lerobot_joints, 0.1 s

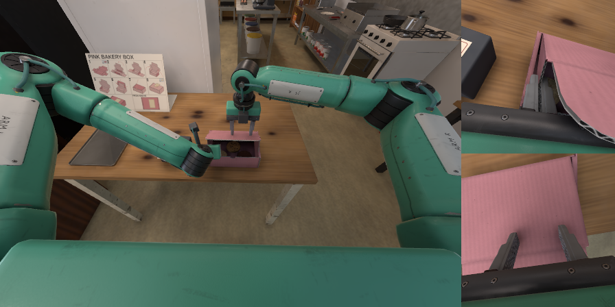R joints 92 22 -89 97 -88 92 76, 568 -32 165, 0 0 -100, -1 -100 0, 60. L joints 102 27 -125 130 -152 81 125, 543 98 102, 78 -1 -62, 4 -100 6, 2. Torso joints 593. Base. Camera 131 2 577, 62 1 -78, 2 -100 0
{"right_j1.pos": 91.8, "right_j2.pos": 22.4, "right_j3.pos": -88.9, "right_j4.pos": 97.1, "right_j5.pos": -88.4, "right_j6.pos": 91.5, "right_j7.pos": 75.6, "right_grip.pos": 54, "left_j1.pos": 101.7, "left_j2.pos": 27.1, "left_j3.pos": -124.7, "left_j4.pos": 130.3, "left_j5.pos": -152.3, "left_j6.pos": 81.2, "left_j7.pos": 124.6, "left_grip.pos": 2, "t1.pos": 592.7, "forward.pos": 0.0, "left.pos": 0.0, "turn_left.pos": 0.0}

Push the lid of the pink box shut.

{"right_j1.pos": 91.7, "right_j2.pos": 22.3, "right_j3.pos": -89.0, "right_j4.pos": 97.1, "right_j5.pos": -88.4, "right_j6.pos": 91.6, "right_j7.pos": 75.5, "right_grip.pos": 55, "left_j1.pos": 101.8, "left_j2.pos": 27.0, "left_j3.pos": -124.3, "left_j4.pos": 130.1, "left_j5.pos": -151.3, "left_j6.pos": 81.2, "left_j7.pos": 124.5, "left_grip.pos": 23, "t1.pos": 592.6, "forward.pos": 0.0, "left.pos": 0.0, "turn_left.pos": 0.0}
